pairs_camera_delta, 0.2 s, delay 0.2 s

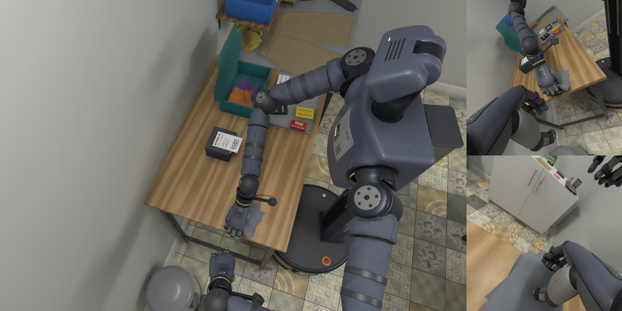R 29 282 1203, 1 46 89, -41 81 -42, 42, tips 15 18 125, 21 75 125, 4 75 125, -12 75 121, -28 77 109. L -15 366 965, 1 46 89, -8 89 -46, 38, tips 15 -20 125, 21 -73 125, 4 -73 126, -13 -73 121, -28 -76 109. Base. Camera 1217, -1 -46 -89

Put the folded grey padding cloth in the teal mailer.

R: position x=+0 y=+1 z=+2 rotation rx=+0.0 ry=-0.1 rz=+0.1 grip=+1 thumb thumb_x=+0 thumb_y=+0 thumb_z=+0 middle middle_x=+0 middle_y=+0 middle_z=+0 little little_x=+0 little_y=+0 little_z=+0 | L: position x=+0 y=+0 z=+0 grip=+1 thumb thumb_x=+0 thumb_y=+0 thumb_z=+0 index index_x=+0 index_y=+0 index_z=+0 middle middle_x=+0 middle_y=+0 middle_z=+0 ring ring_x=+0 ring_y=+0 ring_z=+0 little little_x=+0 little_y=+0 little_z=+0 | base forward=+0 left=+0 turn_left=+0.0
